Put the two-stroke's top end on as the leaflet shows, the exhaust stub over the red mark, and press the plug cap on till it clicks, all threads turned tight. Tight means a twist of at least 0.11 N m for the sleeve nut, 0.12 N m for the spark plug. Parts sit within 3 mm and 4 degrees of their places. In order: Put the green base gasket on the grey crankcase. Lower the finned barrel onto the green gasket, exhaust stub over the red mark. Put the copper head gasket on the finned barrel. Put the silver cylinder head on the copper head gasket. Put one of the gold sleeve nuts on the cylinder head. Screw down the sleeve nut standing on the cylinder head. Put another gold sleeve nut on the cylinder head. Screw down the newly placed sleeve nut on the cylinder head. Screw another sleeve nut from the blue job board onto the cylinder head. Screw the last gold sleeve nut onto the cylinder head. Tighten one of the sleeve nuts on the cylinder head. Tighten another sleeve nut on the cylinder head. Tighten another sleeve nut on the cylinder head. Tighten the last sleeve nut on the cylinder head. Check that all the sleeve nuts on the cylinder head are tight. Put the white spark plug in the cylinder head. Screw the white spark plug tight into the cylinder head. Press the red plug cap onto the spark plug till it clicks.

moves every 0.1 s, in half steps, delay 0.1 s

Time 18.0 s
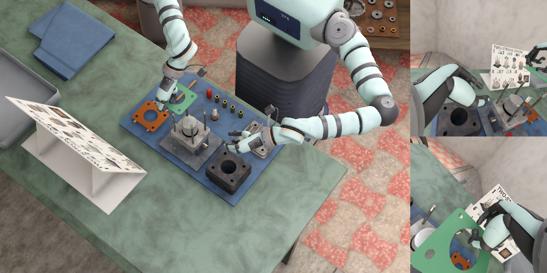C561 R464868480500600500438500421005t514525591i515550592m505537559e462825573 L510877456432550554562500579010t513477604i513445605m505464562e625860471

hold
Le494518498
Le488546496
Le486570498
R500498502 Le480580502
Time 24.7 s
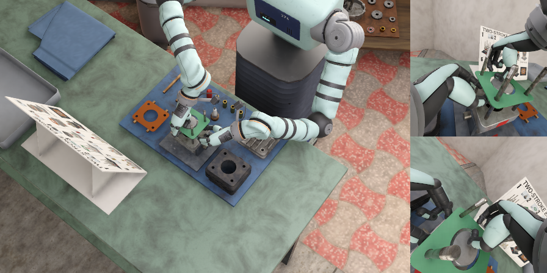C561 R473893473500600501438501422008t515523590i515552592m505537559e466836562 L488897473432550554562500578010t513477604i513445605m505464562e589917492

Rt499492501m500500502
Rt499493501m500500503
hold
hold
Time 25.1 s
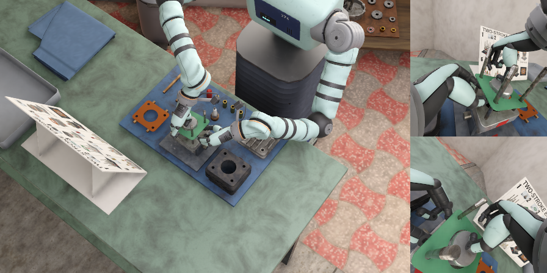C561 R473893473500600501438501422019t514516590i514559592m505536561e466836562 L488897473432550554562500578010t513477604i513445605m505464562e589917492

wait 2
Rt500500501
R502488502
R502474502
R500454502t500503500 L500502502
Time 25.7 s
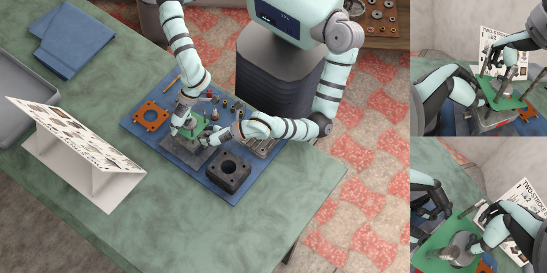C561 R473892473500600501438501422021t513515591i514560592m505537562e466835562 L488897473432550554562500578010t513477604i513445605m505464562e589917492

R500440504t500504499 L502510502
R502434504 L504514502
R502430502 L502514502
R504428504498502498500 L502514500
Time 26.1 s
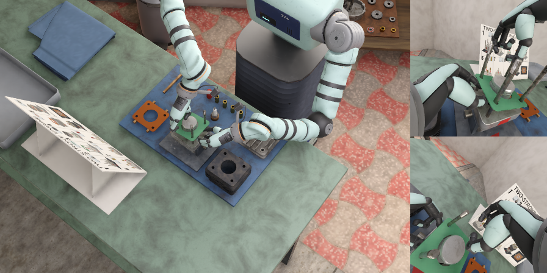C561 R473879473500600501438501422017t514518591i514560592m505537562e469829564 L488900473432550554562500578010t513477604i513445605m505464562e590919493

R508428508498506494500 L504516500
R518442514494510486500 L506514498
R530464520490516478500 L510510496
R536478524486518474500 L512506494
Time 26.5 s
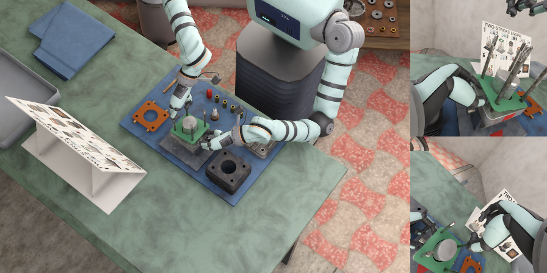C561 R477866474508600497433503426017t514519590i514560592m505537562e469823567 L489903472432550554562500578010t513477604i513445605m505464562e592920494

R536482526486520472500 L514502492
R536486526488520472500 L516498490
R538486524488520472500 L516496490
R540488522486520472500 L522484484
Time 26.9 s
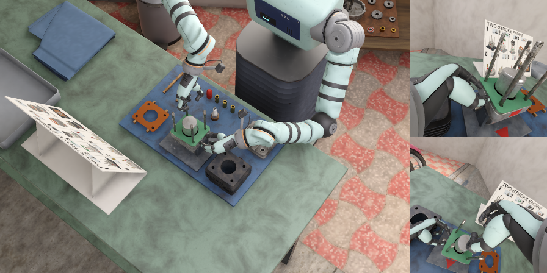C561 R485863479527595484424511436017t514519590i514560592m505537562e464823572 L493904470432550554562500578010t513477604i513445605m505464562e595920494

R538494520486520472500 L532468478
R538498518488520472500 L548454474504496502500
R540502512488520472500 L566446470510492502500e538484480
R538508508486520472500 L574454480516486502500
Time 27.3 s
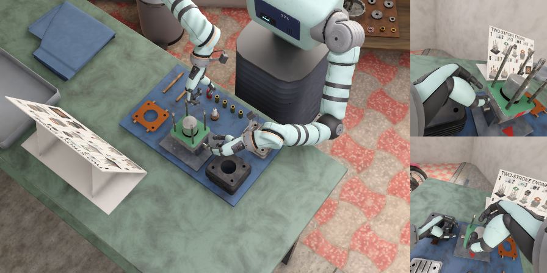C561 R493862482541586471419521446017t514519590i514560592m505537562e461824575 L499899465431549553561500579010t513477604i513445605m505464562e599918490

R538514504486520472500 L572466496522480504500
R538518500486520472500 L570476506524476506500
R538522496486520472500 L570478508526476506500
R538524494486520472500 L570478508526478506500
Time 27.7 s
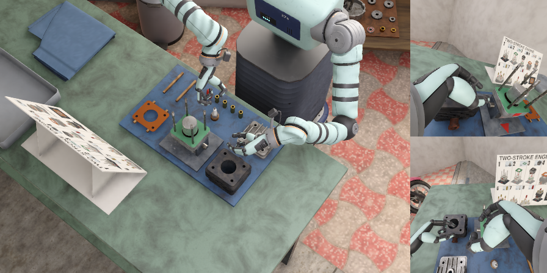C561 R502865482552572455417533456017t514519590i514560592m505537562e458829575 L515891462422539549549489586010t513477604i513445605m505464562e612918490

R538526494486520472500 L570480506526476504500e554506516
R540526496486520472500 L568480508526476504500
R538526496486520472500 L568478508526478506500
R538524494486520472500 L562480508522480504500
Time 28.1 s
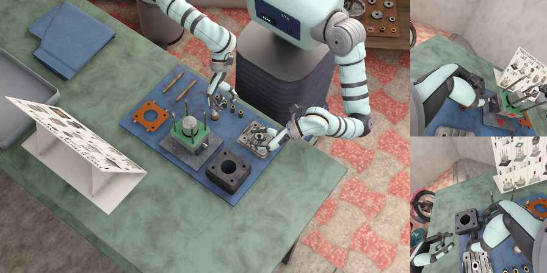C561 R511870479558555440419547465017t514519590i514560592m505537562e458836571 L531886463412527540533472590010t513477604i513445605m505464562e625919493

R538524494486520472500 L552484508518482504500
R536522496488518474500 L538488506514486504500
R530520496490516478500 L524490504510492502500
R520514498492512484500 L512492502506496500500
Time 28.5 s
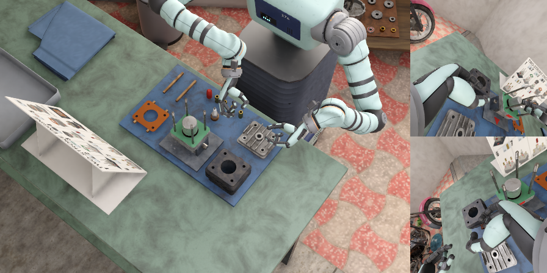C561 R520876477557536426425560471017t514519590i514560592m505537562e459845566 L542883464407519531522460589010t513477604i513445605m505464562e635918497

R512508500494508488500
R508504502 L500496504
hold
hold
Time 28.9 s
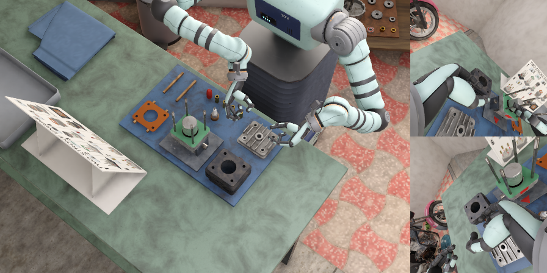C561 R523878476555527421429565473017t514519590i514560592m505537562e460849563 L544882464406518530520458588010t513477604i513445605m505464562e637917497

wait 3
L498496504
R500496502 Le490508502
hold
hold
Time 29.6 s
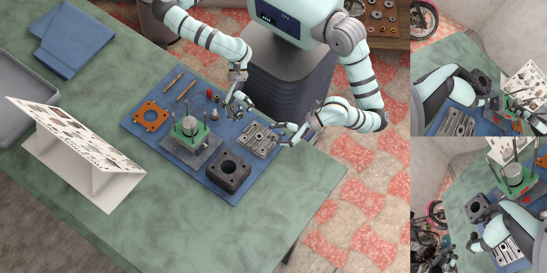C561 R523878476555528421429565473017t514519590i514560592m505537562e460849563 L544882464406518530520458588010t513477604i513445605m505464562e636917497

hold
Lt504498501i500496501m500500501
Lt525486497i500479500m499498515
Lt540471486i504453492m497471540
Lt537457472i505447482m496426534
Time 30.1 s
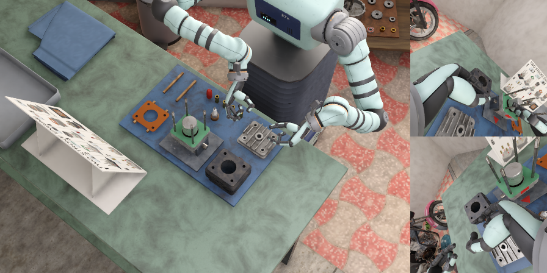C561 R523878476555528421429565473017t514519590i514560592m505537562e460849563 L544882464406518530520458589010t521474605i513439606m505464566e636917497

Lt515451463i508458478m499413506
Lt497461469i507478483m501435483
Lt489478483
Li502496495m501491492
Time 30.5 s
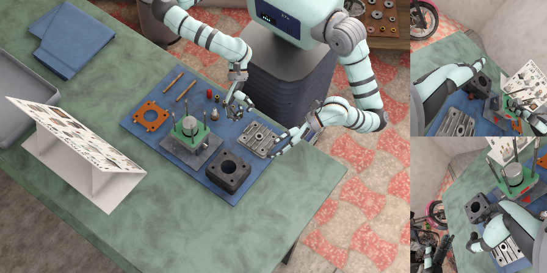C561 R523878476555528421429565473017t514519590i514560592m505537562e460849563 L544882464406518530520458589027t555418565i521382585m503376590e636917497

Lt494497500
Rt505503501i499504502m500500502 Lt497498500
Rt523514502i499516507m499501515 Lm500500499
Rt538530496i501538504m498528540 Lt499499499m500501500
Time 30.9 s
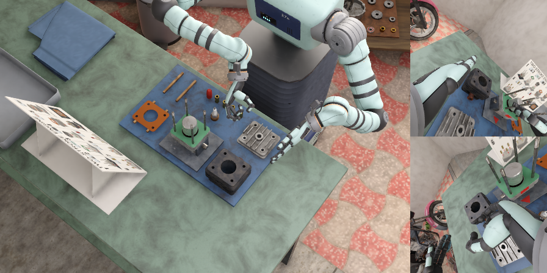C561 R523878476555528421429565473017t514519591i514560592m505537562e460849563 L544882464406518530520458589026t548414563i522380581m504371585e636917497

Rt537545484i507550491m498572534
Rt518551473i506540486m499588507
Rt497543473i507521488m500566484
Rt490526481i504508493
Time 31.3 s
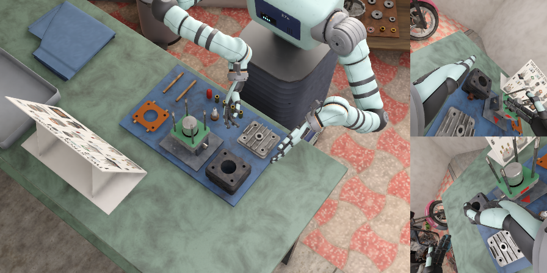C561 R523878476555528421429565473031t559561580i518611590m503599605e460849563 L544882464406518530520458589024t547413562i522380581m504372586e636917497

Rt492511493i503505495m501508491
Rt494504499
L494504502
L484514500
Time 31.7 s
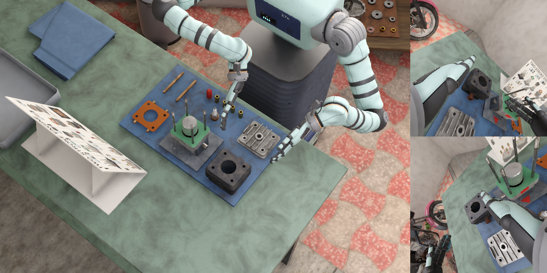C561 R523878476555528421429565473025t549587562i522621581m504628586e460849563 L544882464406518530520458589024t547413562i522380581m504372586e636918497

R496506498 L470530498
R490520490 L456548494
R482540478t499500500 L450558490
R474562468 L450560486e450538526
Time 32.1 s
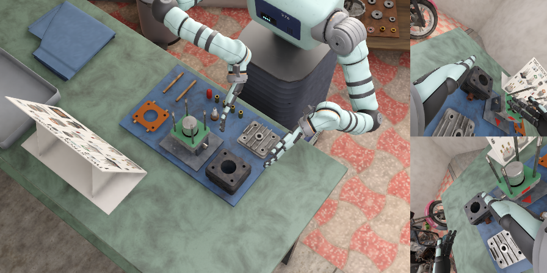C561 R522882474555528421429565473025t547587563i523621581m504629585e460853562 L536891462406518530520458588024t547413562i522380581m504372586e628924501

R472570464 L458556484
R474566464 L466550482
R478558468 L474540486
R480548472500502500500 L478530494
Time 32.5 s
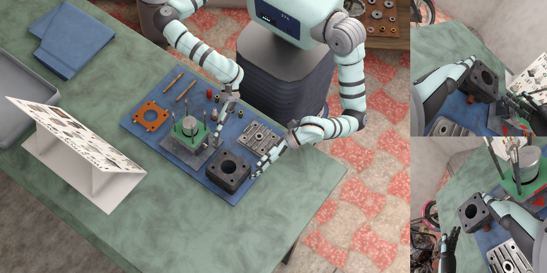C561 R517895466556528422429565473025t546587562i523621581m504629585e461862561 L528903459406518530521458588024t547413562i522380581m504372586e622928504

R492532480 L482516502
R504514486 L486502508
R512502488 L488496512
R514498490 L488496512m500501501
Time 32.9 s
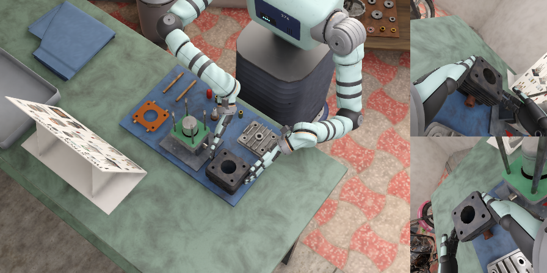C561 R515903460555528421429565473025t547587562i523621581m504629585e465868558 L523908458406518530520458589025t547413562i522379581m504371585e618930506

R516496492i500499501 L486496514i500501501m500501501
R516496490i500498502m499499502 L484496514500502502500i501501502m500503504
R518496490m499498503 L482496514i501501502
R520496488m499496505 L482496516i501503504
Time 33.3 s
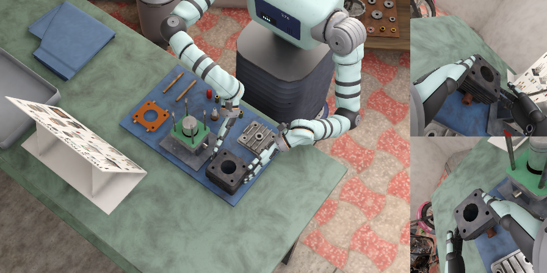C561 R517903458554529421428565475029t547587562i523625576m504633579e467867556 L522908460406518528519459589029t547413562i522376576m504367580e617931507

R518498490i499495507m499494508 L484496516m500507510
Ri499493509m499492511 L486496514i500506509m500509512
Ri499492511m499491513 Li500508512m500509513
Ri499491512m498490514 Li500509513
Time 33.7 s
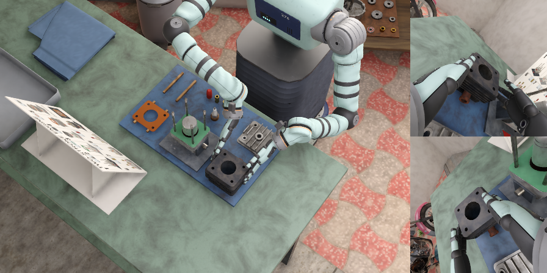C561 R518904457552530420427564476032t547587562i523628571m505636575e469867555 L520908460406519527517459590032t547413562i523372571m504364575e616931507

Ri499489514m498489515 Li500510513
Ri498488515 Li500510513m500511514
R514494496i498487516m497487517 L484496514i500511513m500512515
R516494496i498486516m497487517 Li500511514m499513515
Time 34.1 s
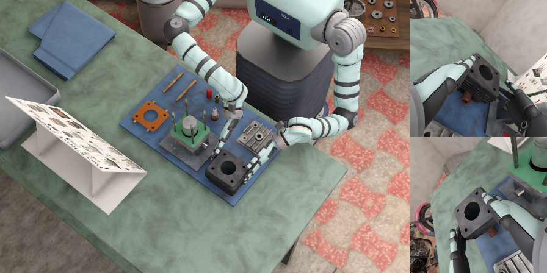C561 R518904457552531420427564477031t547587562i523626573m505636577e469867555 L521908460405519526516459590031t547413562i523374573m504365577e615931507

Ri498486516m498485518 L486496516m499513516
R518496496i499485516m498484518 Li500513515m499514516
Ri499485516m498483519 Li500515517
Ri498484517m498482519 Li500516517m499516518
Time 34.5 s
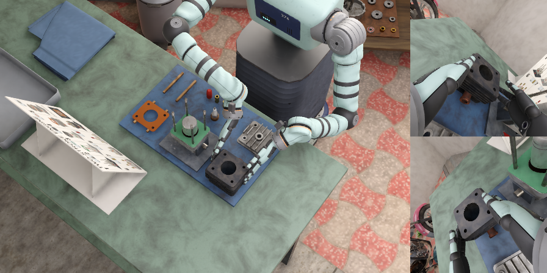C561 R518904457551531420426564478030t547587562i523625575m504634579e469866555 L521908460405520525516459590031t547413562i523374574m504365578e616931508

Ri498484517m498481519
Ri498483517m498481519 Li500516517m499519520
Ri498483517m498481519 Li500518518m499518519
Ri499482517m498480518 Li500519519m499519519
R520488494i499482517m498480519 L482490518i500520519m499520520
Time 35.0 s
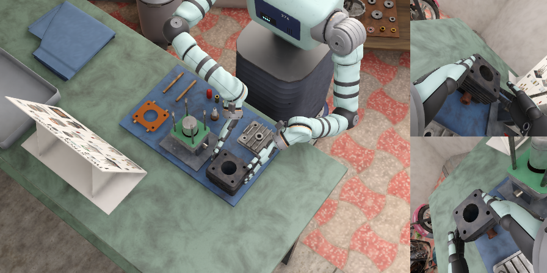C561 R517904457550532420426563479028t547587562i523623578m504632582e469866554 L521908460405520524515460590029t547413562i523375575m504366579e616932508

R522480494i499481518m498479519 L482482518i500521519m499521520
R522474496i499480518m499478519 L480474520i500521519m500522520
R522468496m501477520 L482470522i502522519m502523520
R524466496i502478519m502476520 L482468524i503522519m503524520
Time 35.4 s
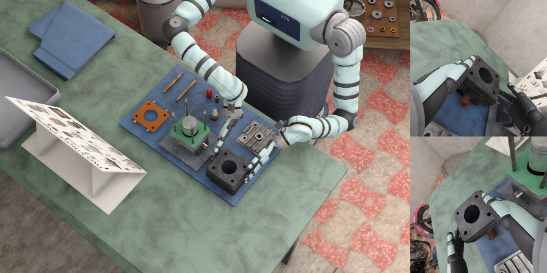C561 R517902457550532420426564480027t547587562i518623578m499631582e469865555 L521906459405520524514458590028t547413562i520377577m500368581e615931506

R526468496i502478519m503475520 L482470524i503522519
R524474494i502477520m503475521 L480478524m504525521
Ri503477520 Li504523519m504526521
Ri503476520m504475520 Li504524519m505527521
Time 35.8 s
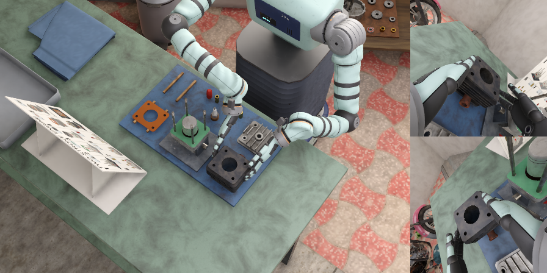C561 R517898457550532419426565480027t547587562i518623579m499631583e468862555 L521902459405521523513458590026t547413562i520378579m501370583e615929504

Ri504476520 Li504524519m505527521
Rm505474521 Li505524519m506525520
Ri504475520 Li504525519m505524520
Ri505475520m506474521 Li504525519m505524520
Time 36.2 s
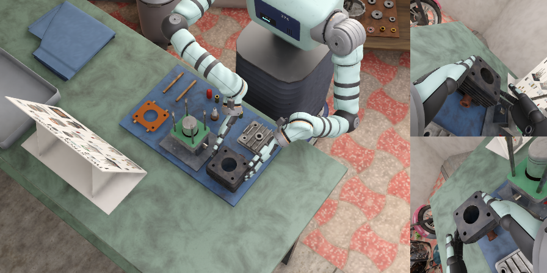C561 R517898457550532419426565480026t547587562i519622579m500630583e468862555 L521902459405521523513459590026t547413562i522379580m503370584e615929504

L478490524i503525520m504526521
Ri505474520m506473521
R528484494i505474520m506472521 L478488526m503527521
R528474494 L476478526e480496490
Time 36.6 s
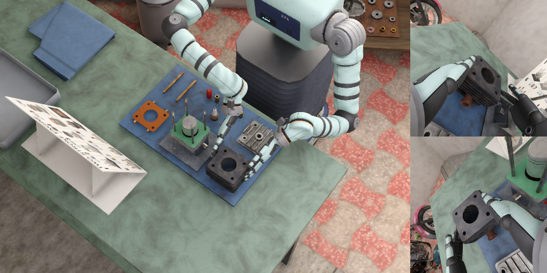C561 R517898457549532419426565481026t547587562i523622580m504630584e468862555 L522902459405521523512458590025t547413562i523379581m504370585e615929504

R526462492m504471522 L476464526
R526444492 L476446526i501525519
R528428494 L476432526m503527521
R528422494i501474519m502471522 L476424526
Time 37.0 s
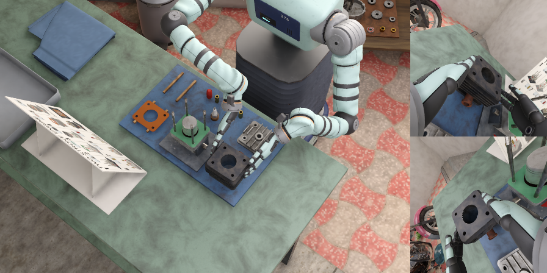C561 R516889458549532419426565481026t547587562i524622580m505630584e468856555 L521893459405520522512458590025t547413562i523379581m504371585e614925498

R526420492m502470522 L476422526
R526416492 L476422526i501525518
R528416494i500474518 L476422528m502527521e468460460
R528418494m501470522 L476420528e466460462
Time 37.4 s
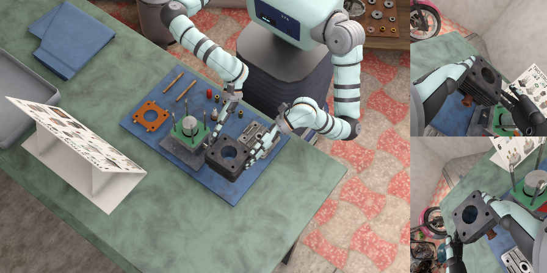C561 R516876458549532419426565481025t547587562i524621581m505629585e468849556 L521880459405521522512458590025t547413562i523379581m504371585e612918490

R528418494 L476420528e468454462
R528418494i500474519 L478420528m503528521e470454466
R528418494 L478420528e468452470
R526418494 L476422530e466452472
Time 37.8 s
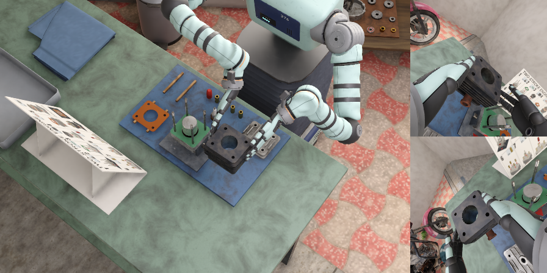C561 R516859458549532419426565481025t547587562i523621581m504629585e470838558 L521862459405521522512459590025t547413562i523379581m504370585e609903479

R522418500 L472422536e462454474
R512422510 L462428546m503528521e454456480
R500430524m502469522 L450434558
R486450540 L436452574i501526518
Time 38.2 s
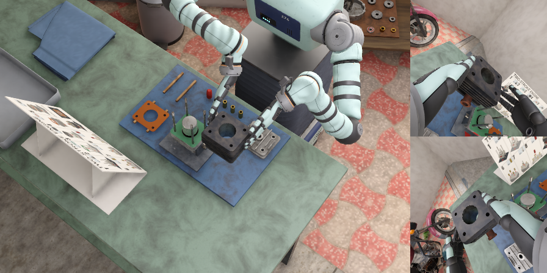C561 R512845461549532419426565481025t547587562i522621581m504629585e469831562 L517848462405521522512459590025t547413562i523379581m504370585e604890473

R478470550 L426472586m503528520
R472484554 L421488592m502527520e424504510
R472494554 L423496592i501526518e420514516
R476496550 L426500588i501526519m502527520e426514520
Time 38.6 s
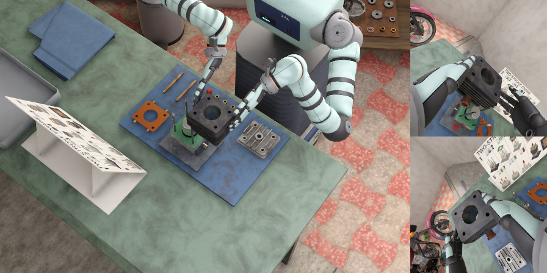C561 R500843475549532419426565481025t547587562i522621581m503629585e458831574 L505846475404521521511459591025t547413562i523380581m504371585e592885472

R480496544i502474520m503469521 L432500584e432514522
R490494536 L442500578
R498496526 L450500566i501526519
R508492514i502474520 L460496552i501526519e456524524
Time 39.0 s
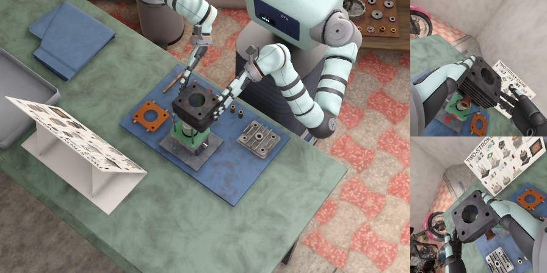C561 R491844485549532419426565481025t547587562i522621581m503629585e450833585 L496848486405522522512462592025t547413562i523379581m503370585e583884474

R516492504 L470496544m503528520e460530524
Ri503475519m504469521
R528490490 L482494530
Ri503474519
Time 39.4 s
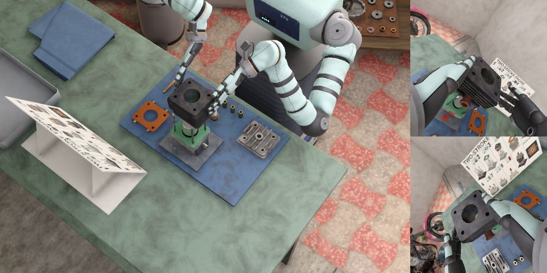C561 R489844487549532419426565482025t547587562i522621581m503629585e449833588 L494848488405523522513463592025t547413562i523379581m503371585e579885476

Lm503528521
R530490490i503473519 L482496528
R526494494490482498500m505470521 L478500532516514512500m503529521e476538524
R520500498492480500500i503473519 L474506536516514514500e466552536
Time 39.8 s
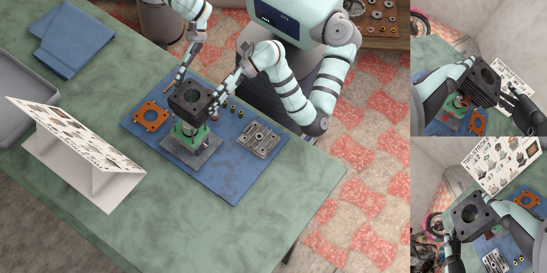C561 R489845488549533419426565481025t547587562i522621581m503629586e448833588 L494848488405522522513463592025t547413562i523379581m504370584e578887477

R516504502492480502500 L470510540516512514500e466554540
R516506502492480502500i503473519 L470510542514512516500e468552540
R520504500492480502500i503473519 L472508540e474546536
R522500498492480500500m504471521 L476504536512514512500m503530522e480536530
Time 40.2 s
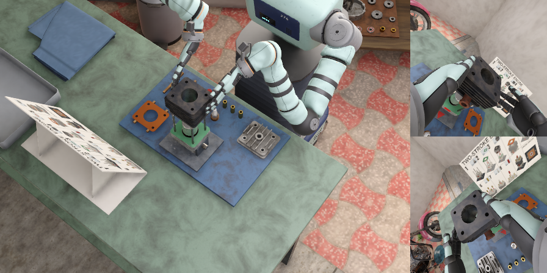C561 R487848491550536421424562480025t547587562i522621581m504628586e447834591 L491852491403517520512461591025t547413562i523379581m504370584e572896483

R526494492492482498500 Le488524522
hold
hold
hold
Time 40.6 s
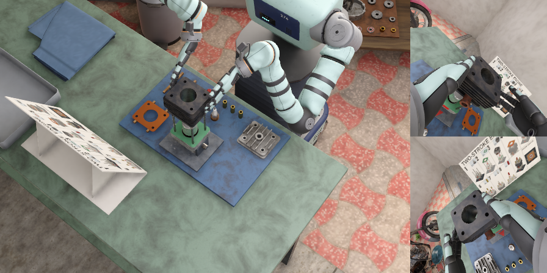C561 R486848491550537422424561480025t547587562i523620581m504629586e447834592 L490852491403515519511460591025t547413562i523379581m504371585e571897485

R528498490490484494500 L482498526508518506500e496516512
R528506490490486492500m504471520 L482504526e492522518
R528508490 L482508526506520506500i501525519e492530522
R528510490i502473519 L482512526e494532524
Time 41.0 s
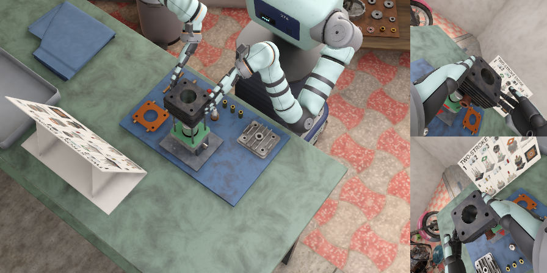C561 R486850491550536421424562480025t547587562i523620581m504629586e446835592 L490854491403515519511458590025t547413562i523380581m504371585e570899487

R530510490 L484512526e496532524
R530514490 L486516528e498534528
R530524490 L484524528e502542534
R530534490m503472520 L484534528e512544532
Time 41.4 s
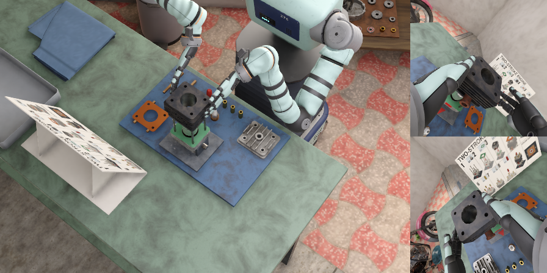C561 R486855491550536421424562480024t547587562i523620582m505628586e445838592 L490859491403515520511458590025t547413562i523379581m504371585e570905491

R530538488 L484540528i500525519m502529521
R530540488i501474518 L482542526
R530542488 L482542526
R530540490m502473519 L484540526i500525518
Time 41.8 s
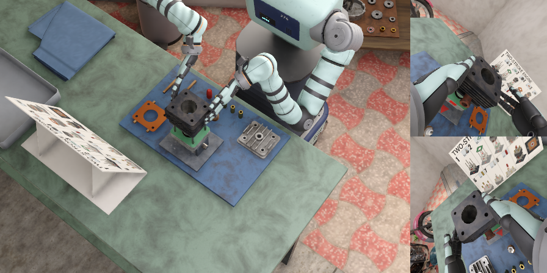C561 R486867491550536421424562480024t547587562i523620582m504628586e443844592 L490871491403516520511458590025t547413562i523379581m504371585e575916498

R530538490i501475518 L484538526i500524518
R530536488 L484538526
R532528488 L484530526i499524518
R532518490 L482518526
